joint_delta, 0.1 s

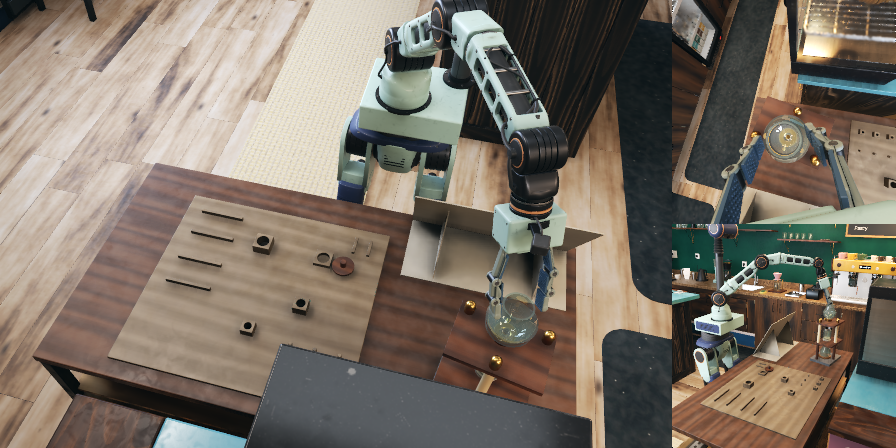R joints -23 43 3 52 -2 63 1, 690 304 1207, 34 16 -93, 42 -91 0, 71. Torso joints 444. Base. Camera 1271 115 2060, -61 -14 -78, -25 97 1

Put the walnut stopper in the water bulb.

R500500500489500511500500 B500500500
